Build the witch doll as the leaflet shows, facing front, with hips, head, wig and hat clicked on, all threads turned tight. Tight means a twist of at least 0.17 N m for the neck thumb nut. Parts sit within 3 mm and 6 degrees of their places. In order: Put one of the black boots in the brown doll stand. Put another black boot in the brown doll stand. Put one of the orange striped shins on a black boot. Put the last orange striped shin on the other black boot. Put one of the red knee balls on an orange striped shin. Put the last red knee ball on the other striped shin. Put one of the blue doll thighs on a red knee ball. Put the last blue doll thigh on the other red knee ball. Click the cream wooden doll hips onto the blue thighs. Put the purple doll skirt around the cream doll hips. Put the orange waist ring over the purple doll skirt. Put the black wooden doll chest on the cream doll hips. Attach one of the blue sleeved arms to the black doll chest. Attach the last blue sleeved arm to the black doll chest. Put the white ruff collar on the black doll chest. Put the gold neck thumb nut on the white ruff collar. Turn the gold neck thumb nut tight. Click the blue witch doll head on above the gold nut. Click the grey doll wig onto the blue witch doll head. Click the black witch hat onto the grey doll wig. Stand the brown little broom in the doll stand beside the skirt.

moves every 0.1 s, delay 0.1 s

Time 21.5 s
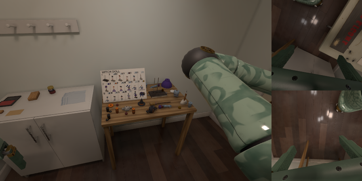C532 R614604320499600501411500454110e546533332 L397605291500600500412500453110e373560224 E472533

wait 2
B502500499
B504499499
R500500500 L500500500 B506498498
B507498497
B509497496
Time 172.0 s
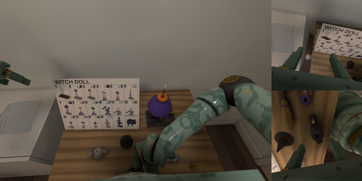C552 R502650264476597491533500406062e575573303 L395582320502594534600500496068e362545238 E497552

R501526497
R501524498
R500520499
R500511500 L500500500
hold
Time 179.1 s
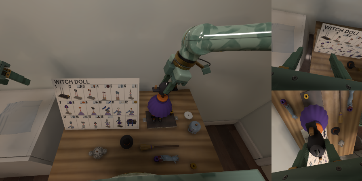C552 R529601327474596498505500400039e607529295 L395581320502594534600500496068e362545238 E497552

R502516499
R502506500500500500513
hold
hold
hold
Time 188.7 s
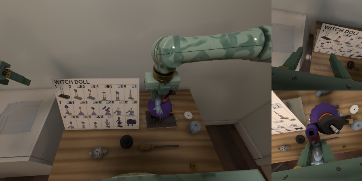C552 R521604317500600500600500510025e593538305 L395582320502594534600500496068e362545238 E497552

R500510500
R500503500500500500513
R500500499
hold
hold
hold
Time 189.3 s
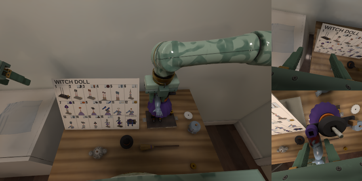C552 R521607317500600500600500510038e592540305 L395582320502594534600500496068e362545238 E497552

hold
R500486500
R501471502500501500500
R505458510498509501500
R510453520496519503503
R517455534495530505500
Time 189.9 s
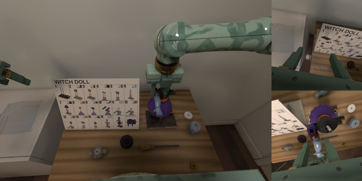C552 R522597318499600499600501505038e594533304 L395582320502594534600500496068e362545239 E497552

R521465543494538506500
R523486548494542507500
R523510547495540508500
R519536538497533507500
R515554528499525505500e506529500
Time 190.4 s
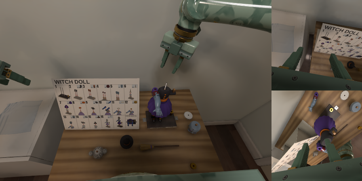C552 R533587342483598494578510438041e600528300 L395582320502594534600500496068e362545238 E497552

R512562523500520503500e503531500
R511563522501518503503e499533501
R510563521501518504500
R511564521501518504500
R511564520502517503500
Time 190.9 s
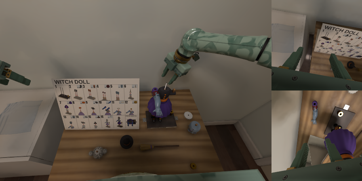C552 R538615354475597500552513416044e600545301 L395582320502594534600500496068e362545238 E497552

R509563518502515503500
R507563513502512502500e483535500
R504559508502507501500e480533500
R502548503502503500500e481529499
R500536500501501500500e484522498
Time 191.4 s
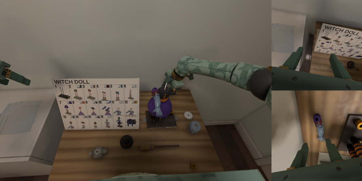C552 R543649363470595508529516406044e592563301 L395581320502594534600500496068e362545238 E497552

R499519499
hold
hold
R500500499
R500501499
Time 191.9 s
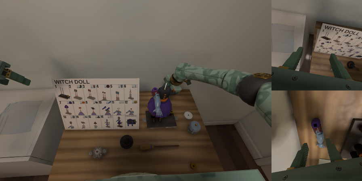C552 R543656363470595508528517406044e588569301 L395582320502594534600500496068e362545238 E497552

R498509499
R496517499
R496523498500501500500
R497524498
R498522498
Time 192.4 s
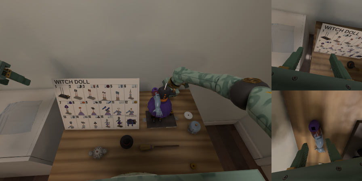C552 R541663362470595508528517405044e584574300 L395582320502594534600500496068e362545238 E497552

R500517499
R500510500
hold
hold
R500500500501500500460
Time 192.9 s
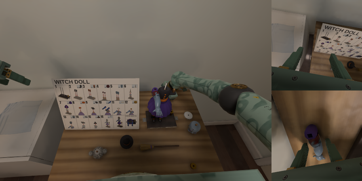C552 R541669362470595508527517405044e577579299 L395582320502594534600500496068e362545238 E497552

R500500500501500500460
R501500500500500500460
R501500499
hold
hold
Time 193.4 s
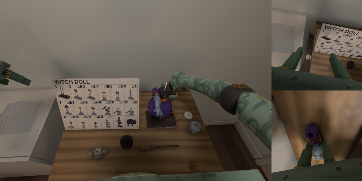C552 R541669362470595509527517405024e578579299 L395582320502594534600500496068e362545238 E497552

R501487500
R503472500500498500500
R509455500500493500500e532470504
R516446498500489500500e535466502
R522440498499485501500e534466499
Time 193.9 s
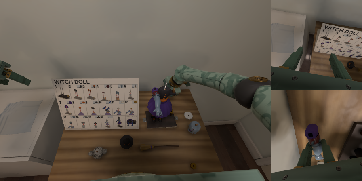C552 R544657362470595508533518407024e586572300 L395582320502594534600500496068e362545238 E497552

R525439497499483501500e531468497
R526439497499481501500
R527438497499481500500
R527438497499481500500
R525439495499480501500
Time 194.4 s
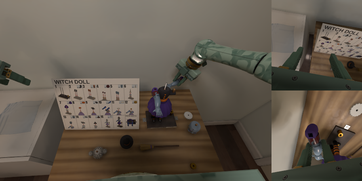C552 R556629361469595499558518420024e602555298 L395582320502594534600500496068e362545238 E497552

R519440487499477501500e514471494
R509444475499473501500
R493457460499471500500
R479475448499471500500
R469489444499473500500
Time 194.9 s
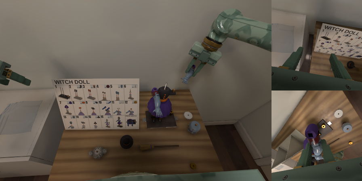C552 R563601351473595486586518451024e611543293 L395582320502594534600500496068e362545238 E497552

R466495443499474501500
R465498445499476501500e501497499
R467499448499478501500
R473499458499482501500
R481499470498487501500
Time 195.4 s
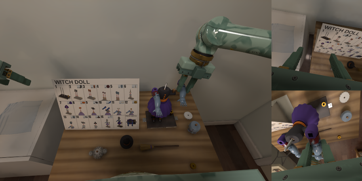C552 R545598320483595476598517496024e614541290 L395582320502594534600500496068e362545239 E497552

R490499484499493500500
hold
hold
hold
R500500506500496500500
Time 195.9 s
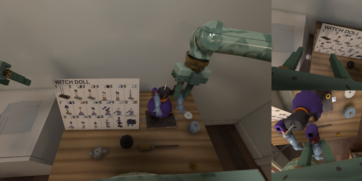C552 R542598315485595473598517505024e613541292 L395582320502594534600500496068e362545238 E497552

R500501511500493500500
R500504509500494500500
R500506503
R501507500
R501507499
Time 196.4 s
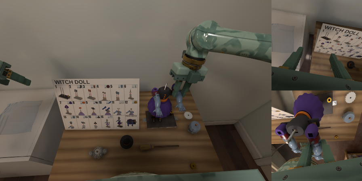C552 R542600318487595472598517512024e610543293 L395582320502594534600500496068e362545238 E497552

R500505500
hold
hold
hold
hold
R501506499
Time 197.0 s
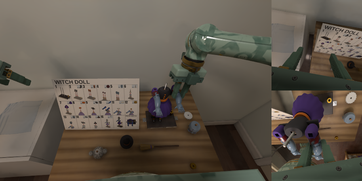C552 R542602318487595472598517512024e610544294 L395582320502594534600500496068e362545239 E497552

R501511499
R500509500
R500503500500500500513
hold
hold
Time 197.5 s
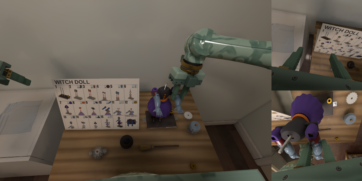C552 R542605318487595472598517512038e610546293 L395582320502594534600500496068e362545239 E497552

hold
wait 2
R499486500
R502472501501500500507
R518466507506499499500
R535472513512499498508
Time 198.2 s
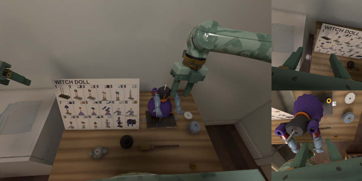C552 R542600318487595473598517512044e611543293 L395582320502594534600500496068e362545238 E497552

R548495517517499497500
R552520519518498496504
R542544516515498496500
R529558511511499497500e512523482
R522565507508499498500
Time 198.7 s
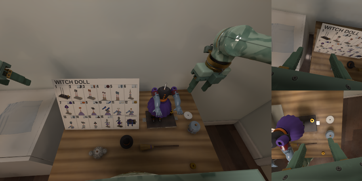C552 R565605327492600500598508518056e623544280 L395582320502594534600500496068e362545239 E497552

R520565507507499498506
R520565506508499498500
R520566506508498499500
R519564506508498499500
R517560506507499499504
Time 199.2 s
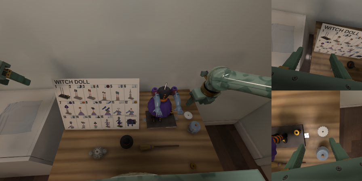C552 R575639331494599513598503521062e625557274 L395582320502594534600500496068e362545238 E497552

R513548504506499499500
R510534503504499499500
R505518501503499500500
hold
R500501499
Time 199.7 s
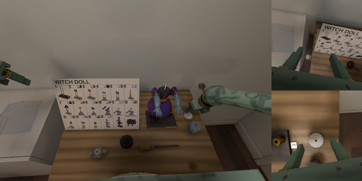C552 R580657333495598520598500522066e622566273 L395582320502594534600500496068e362545238 E497552

hold
R499502500
R498509499
R497517499
R497523499
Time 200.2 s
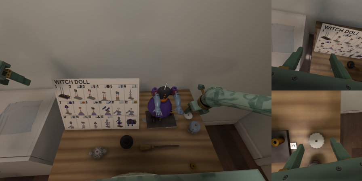C552 R580660333495598520598500522066e622567273 L395582320502594534600500496068e362545238 E497552

R497524499
R498522498
R500518499e493507505
R500510500
hold
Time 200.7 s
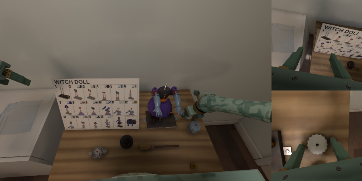C552 R579671333495598520598501522066e617573276 L395582320502594534600500496068e362545239 E497552

R500500499
R500500499500500500460
R500500499500500500460
R500500500500500499460
R500500500500500500490
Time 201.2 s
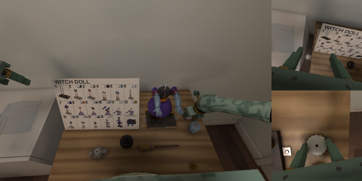C552 R579671333495598520598501522048e617573276 L395582320502594534600500496068e362545238 E497552

R500500500500500500490
R500500500500500500490
hold
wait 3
R500487500
R498473500
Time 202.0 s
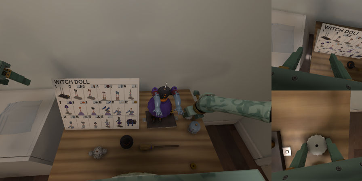C552 R579671333495598520597500522047e617573276 L395582320502594534600500496068e362545238 E497552

R494457499500499500500
R488447498500496500500
R484441497499495500500
R482440497499494500500
R481439497499494501500
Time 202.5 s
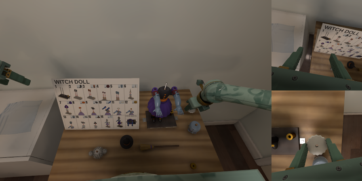C552 R574646332494598520596500527047e623563274 L395582320502594534600500496068e362545238 E497552

R481439497499494501500
R481439497499494500500
R481438497499494500500
R480438497500494500500e499476508
R478440496500493501500e495476511
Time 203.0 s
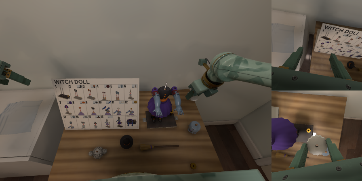C552 R564614330492598519593500538047e626551274 L395582320502594534600500496068e362545238 E497552

R470444495499490501500e490478517
R462450493499487500500e485480523
R454464491499484500500e479485528
R449479490500483500500e473490531
R456490491500485501500
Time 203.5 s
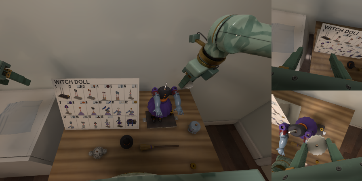C552 R549591327489598517584500555047e620541284 L395582320502594534600500496068e362545239 E497552

R468497493500489501500
R484499496500494501500
R495500498
hold
hold
R492499507
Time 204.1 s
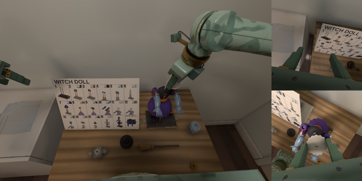C552 R535588323486598515573500568047e612539292 L395581320502594534600500496068e362545238 E497552

R485499514
R486503512
R493507506
R498508501
R500508499
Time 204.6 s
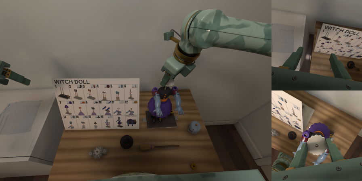C552 R530589327486598515573500568047e607540296 L395582320502594534600500496068e362545238 E497552

R500506499
R500502500
hold
hold
hold
R500508500
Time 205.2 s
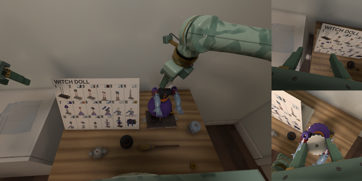C552 R530592328486598515573500568047e607542296 L395581320502594534600500496068e362545238 E497552

R500516500
R501519499
R501516499
R500510499
R500504500500500499513
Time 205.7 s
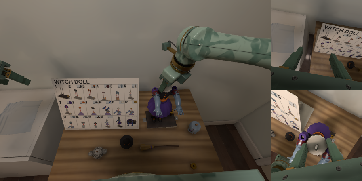C552 R530599328485598515573501568047e607546296 L395581320502594534600500496068e362545238 E497552

hold
R500499500500500500500
hold
hold
R500500499
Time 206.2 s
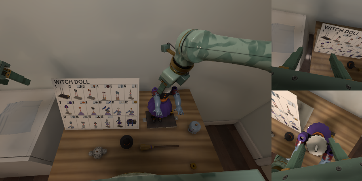C552 R530600328486598515573500568060e607546296 L395581320502594534600500496068e362545238 E497552

hold
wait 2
R500486500
R503473500
R515468497499502500500
R531473493498504499496
